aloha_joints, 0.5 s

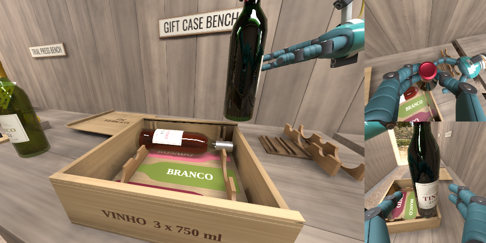R joints 63 39 -20 71 -62 80 -153, 553 -71 287, -5 96 -28, 100 6 2, 93, tips 0 -55 146, 12 55 147, -12 56 147. L joints 109 44 -56 97 -110 89 -30, 545 1 425, 68 -20 -71, -29 -96 0, 22, tips 0 25 145, 12 -13 147, -12 -15 146. Torso joints 481. Base. Head 19 21. Camera 197 29 255, 89 30 -35, 32 -95 0
[1.906, 0.768, -0.972, 1.699, -1.921, 1.548, -0.531, 0.17, 0.000, 0.025, 0.145, 0.012, -0.013, 0.147, -0.012, -0.015, 0.146, 1.105, 0.683, -0.342, 1.238, -1.080, 1.395, -2.665, 0.74, 0.000, -0.055, 0.146, 0.012, 0.055, 0.147, -0.012, 0.056, 0.147, 0.481, 0.000, 0.000, 0.000, 0.324, 0.358]

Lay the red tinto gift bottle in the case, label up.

[1.907, 0.767, -0.969, 1.698, -1.918, 1.549, -0.530, 0.05, 0.000, -0.006, 0.130, 0.012, 0.011, 0.134, -0.012, 0.009, 0.135, 1.120, 0.602, -0.398, 1.251, -1.140, 1.316, -2.662, 0.63, 0.000, -0.046, 0.146, 0.012, 0.047, 0.147, -0.012, 0.047, 0.147, 0.481, 0.000, 0.000, 0.000, 0.321, 0.358]
